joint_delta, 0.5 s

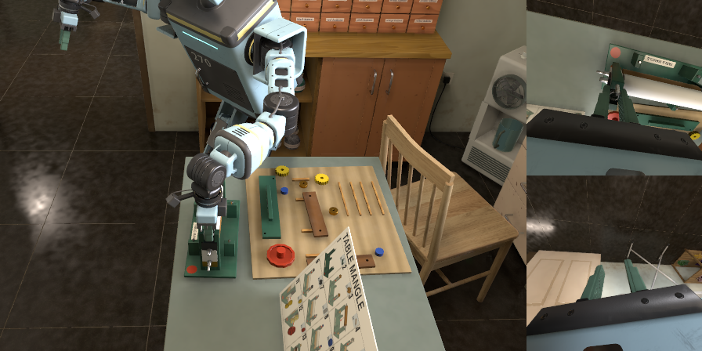R joints 121 72 -69 121 -94 106 -109, 446 -383 304, 30 -15 -94, 42 91 -1, 37. L joints 115 48 -89 46 -91 91 -50, 610 517 152, 0 -1 -100, -74 -67 0, 16. Torso joints 424. Base. Camera 1205 1200 1128, -58 -49 -65, -67 74 4

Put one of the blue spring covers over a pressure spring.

L503500499502498503502510 B500500500
